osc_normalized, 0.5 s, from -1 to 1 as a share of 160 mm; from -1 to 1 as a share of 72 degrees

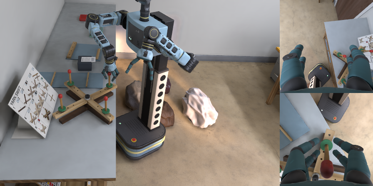R 353 77 157, -11 -6 -99, -49 87 0, 33, tips 19 -25 131, 19 25 131, -19 25 131, -19 -25 131. L 402 471 435, 42 24 -88, 73 -67 16, 112, tips 19 66 131, 19 -66 131, -19 -66 131, -19 66 131. Base. Camera 1086 1384 1196, -48 -63 -61, -83 56 7

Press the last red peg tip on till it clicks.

[-0.003, 0.002, -0.002, -0.004, -0.005, 0.000, 0.74, 0.000, 0.036, 0.000, 0.000, -0.032, 0.000, 0.000, -0.026, 0.000, 0.000, 0.032, 0.000, 0.000, 0.000, 0.000, 0.000, 0.000, 0.000, -1.00, 0.000, 0.000, 0.000, 0.000, 0.000, 0.000, 0.000, 0.000, 0.000, 0.000, 0.000, 0.000, 0.000, 0.000, 0.000]
